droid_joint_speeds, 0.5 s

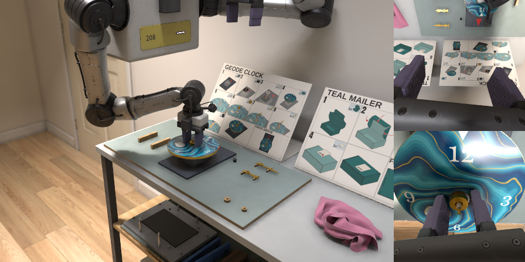R joints -23 -9 -46 121 -24 -109 111, 173 32 99, 0 0 -100, 98 22 0, 35. L joints 83 35 -49 144 -64 114 12, 275 144 503, 1 -5 -100, -98 18 -2, 94. Torso joints 583. Base. Camera 1006 -779 670, -64 64 -42, 70 71 1

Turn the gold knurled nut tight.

[0.11, 0.10, -0.09, -0.01, 0.12, -0.06, -0.33, 0.63, 0.00, 0.00, 0.00, 0.00, 0.00, 0.00, 0.00, 0.00, 0.000, 0.000, 0.000, 0.000]
